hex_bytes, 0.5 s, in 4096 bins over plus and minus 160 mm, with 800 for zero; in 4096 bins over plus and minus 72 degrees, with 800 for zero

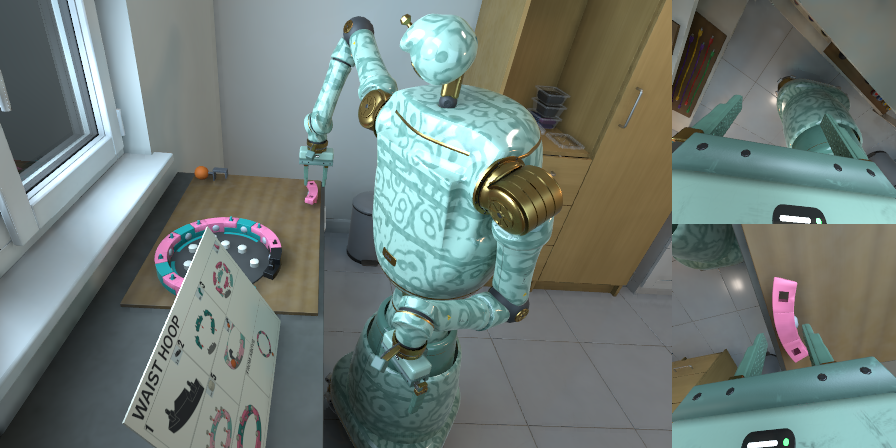R -15 672 1288, 0 100 -1, -100 0 -2, 50. L 204 788 580, 0 100 0, -45 0 89, 110. Base. Camera 1533, 5 54 84, 100 -8 0

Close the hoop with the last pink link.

7EE82096E8008008008C0800800800800800800000800800800
